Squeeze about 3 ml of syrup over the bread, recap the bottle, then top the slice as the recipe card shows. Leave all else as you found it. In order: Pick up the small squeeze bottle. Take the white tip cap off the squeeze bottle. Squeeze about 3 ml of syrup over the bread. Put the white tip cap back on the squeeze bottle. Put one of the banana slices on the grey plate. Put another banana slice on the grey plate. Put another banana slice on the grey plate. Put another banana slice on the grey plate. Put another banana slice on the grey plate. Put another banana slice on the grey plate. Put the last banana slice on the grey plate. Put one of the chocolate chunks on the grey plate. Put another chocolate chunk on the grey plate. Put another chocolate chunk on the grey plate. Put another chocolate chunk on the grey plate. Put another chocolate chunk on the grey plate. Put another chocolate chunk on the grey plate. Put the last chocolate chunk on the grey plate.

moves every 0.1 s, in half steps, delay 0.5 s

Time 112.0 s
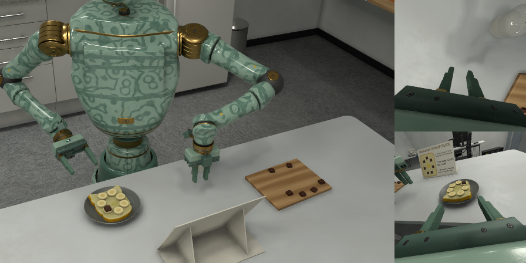C533 R420771602560531426423500437080e336733689 L527777602500600500592501540031e580698646

L617500552499506499500
L618500554501506499500
L614504552501506499500
L607510548500506500500
L578518537e498492525
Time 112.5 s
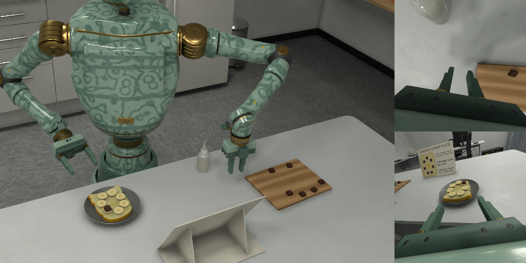C533 R420771602560531426423500437080e336733689 L556777615500600500593500536031e587689668

L544524521500504497500
L518516507
hold
L499500501500500500500
hold
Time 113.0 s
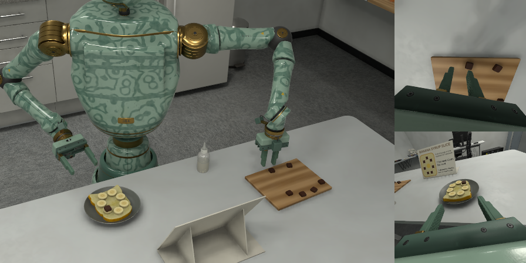C533 R420771602560531426422500437080e336733689 L586778630499600500595501531031e587678685

hold
L496512501
L494524503
L497526503
L499522501
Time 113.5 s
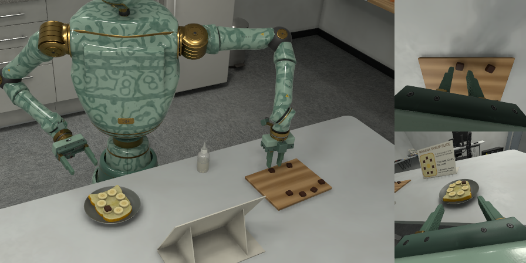C533 R420771602560531426422500437080e336734689 L590781631500600500595500530031e587679686

L499516501
L499510501500498500488
hold
L500500500500500500500
hold
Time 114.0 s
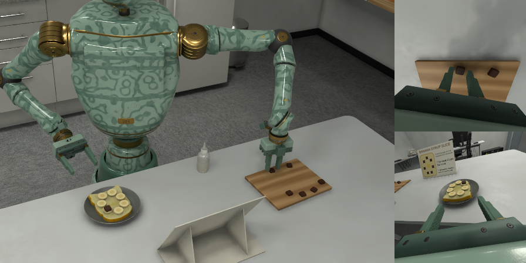C533 R420771602560531426422500437080e336734689 L589786632500600500595500530031e587681684

L500496500
L500480500
L496462499
L469444489500498500500
L437440475500494500500
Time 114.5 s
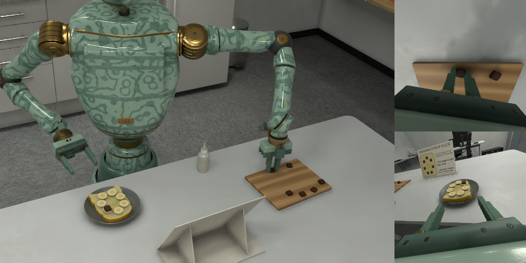C533 R420771602560531426422500437080e336734689 L589787632500600500595500530020e587682682

L410460463500494500500
L393486458501496501500
L385498455501496501500
L385500455500494500500
L383500456499494501500
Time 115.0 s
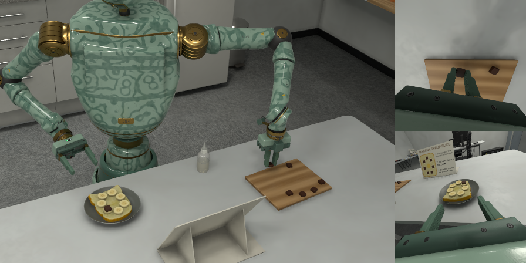C533 R420771602560531426422500437080e336734689 L584778630500600500595500532020e587679686

L385500455500494503500e487544410
L385498455501494501500
L386498453500496500500
L385500458500496500500
L386498456500494500500
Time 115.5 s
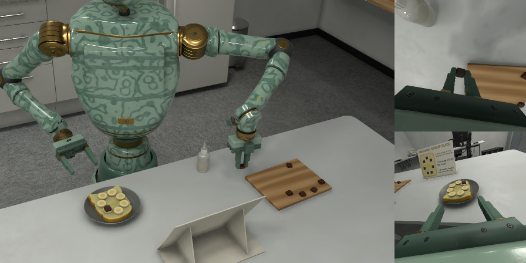C533 R420771602560531426422500437080e336734689 L555775618501600500593499536020e588685675

L385498455499494501500
L385498455499494501500
L386498456501494501500
L385498455
L386500456499496501500
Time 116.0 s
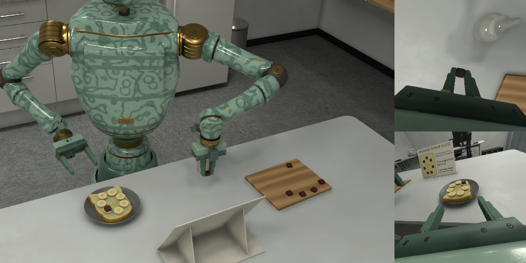C533 R420771602560531426422500437080e336734689 L524775606501600500591499540020e581698648

L386498456499494501500
L386498456
L385500455499496501500
L385500455499494501500
L386498456499494501500
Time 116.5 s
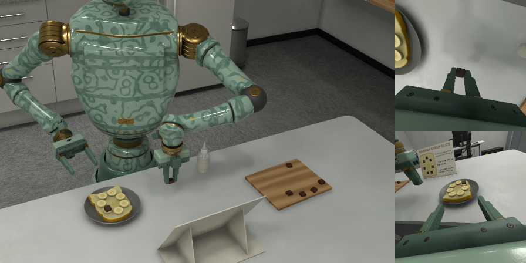C533 R420771602560531426422500437080e336734689 L493775593501600501589499545020e560706621

L389500456499496501500
L398502459499496501500
L422508469
L452512481499498501500
L480508489
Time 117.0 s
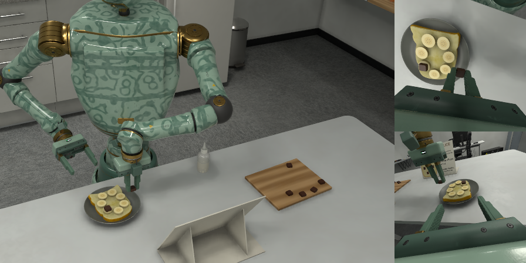C533 R420771602560531426422500437080e336734689 L461775580501600500587499550020e531708605

L496504496
hold
hold
hold
hold
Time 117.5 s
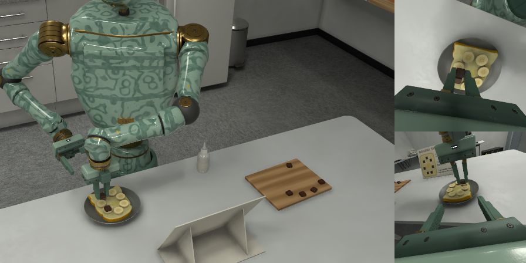C533 R420771602560531426422500437080e336734689 L440777572501600501585499552020e504709602

L503498500
hold
hold
hold
L501510499
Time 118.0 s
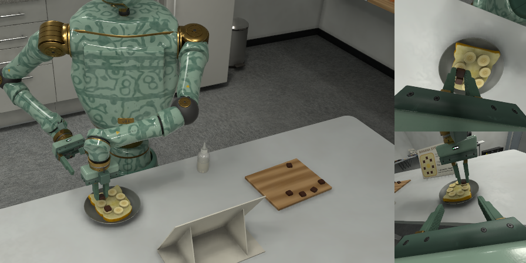C533 R420771602560531426422500437080e336734689 L440777572500600500585500552020e503709603

L503522497
L501524499
L500520500
L499514501
L499508501499500501505
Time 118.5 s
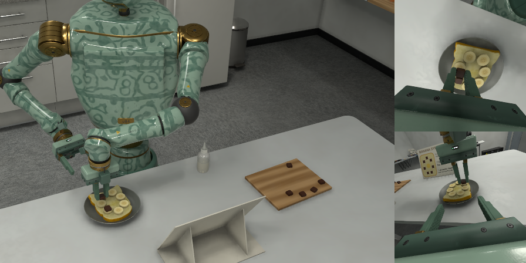C533 R420771602560531426422500437080e336734689 L440777572500600500585500552020e504709603

hold
hold
hold
L501496501
L504482501
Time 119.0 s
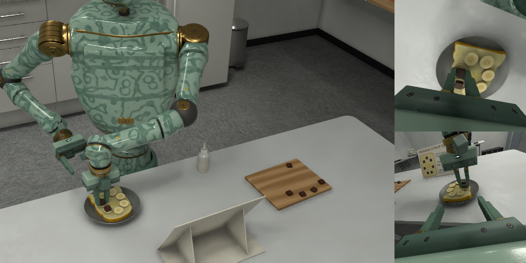C533 R420771602560531426422500437080e336734689 L440783571500600500585500552024e503712604

L513466501
L551468508
L592480517501500499506
L615490520
L622496521500502500500
